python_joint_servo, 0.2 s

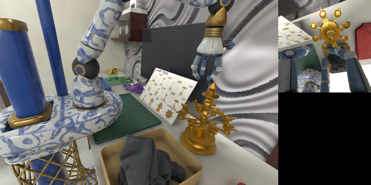R joints 36 24 0 81 5 73 100, 481 -276 1129, 8 5 -100, -73 -68 -9, 43, tips 0 -43 147, 20 11 147, -20 12 146. Torso joints 574. Base. Camera -2 -592 1255, 45 80 -39, 88 -48 4
arm.servo_j([0.620, 0.421, -0.005, 1.411, 0.093, 1.270, 1.739])
arm.gripper.move(0.043)
arm.move_thumb(0.000, -0.043, 0.147)
arm.move_index(0.020, 0.011, 0.147)
arm.move_middle(-0.020, 0.012, 0.146)
torso.move(0.574)
base.move(0.000, 0.000, 0.000)

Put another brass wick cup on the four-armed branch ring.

arm.servo_j([0.577, 0.316, 0.045, 1.626, 0.066, 1.185, 1.585])
arm.gripper.move(0.044)
arm.move_thumb(0.000, -0.044, 0.147)
arm.move_index(0.019, 0.011, 0.147)
